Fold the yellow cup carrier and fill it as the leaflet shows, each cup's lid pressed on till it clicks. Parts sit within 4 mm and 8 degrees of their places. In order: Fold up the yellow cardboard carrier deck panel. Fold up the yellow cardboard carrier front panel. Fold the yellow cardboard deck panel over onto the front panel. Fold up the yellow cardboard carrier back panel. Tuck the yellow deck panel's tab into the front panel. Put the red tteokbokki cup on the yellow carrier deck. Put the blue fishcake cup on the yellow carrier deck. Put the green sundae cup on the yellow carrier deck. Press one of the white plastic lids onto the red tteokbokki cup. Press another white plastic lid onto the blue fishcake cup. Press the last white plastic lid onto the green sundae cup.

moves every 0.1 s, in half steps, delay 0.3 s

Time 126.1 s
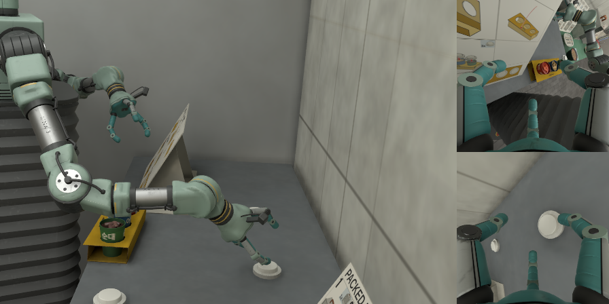C517 R529653554565564541446577466091t500447647i546527647m453527647e420613527 L430617669546557432521419445098t500557647i549472647m451472647e349603749

R529542515t500501500i498499500m502499500
R523534514t500505499i493496499m506496499
R513520511t500501500i498499500m502499500
Rt500505499i494497499m506496499
R500500502t500499500i502501500m499500500
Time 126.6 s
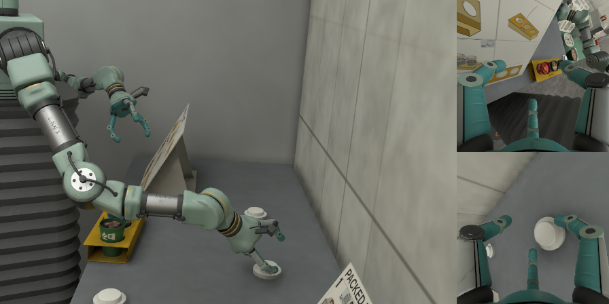C517 R535662556565564542446577466078t500453646i540523646m459524647e427614535 L430617669546557432521419445098t500557647i549472647m451472647e349603749

hold
hold
hold
R496498500t500508500i492496500m508496500
R496500500t500512500i490494500m510495500
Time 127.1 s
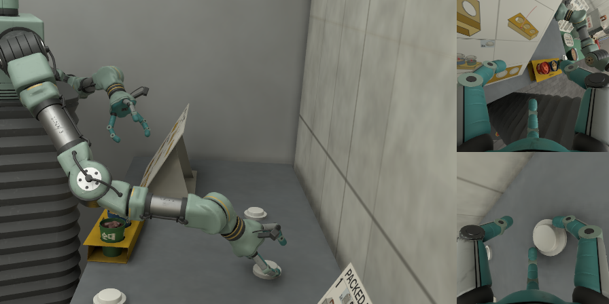C517 R536663557565564541446577466076t500454646i540523646m460522646e428614536 L430617669546557432521419445098t500557647i549472647m451472647e349603749

R496502498t500512500i490494500m510494500
R498502498t500511500i490494500m510494500
R498502498t500501500i498499500m502499500
R498502500t500502499i495498498m505498498
Ri494498498m506498498
R496498500t500505499i492497498m508497498
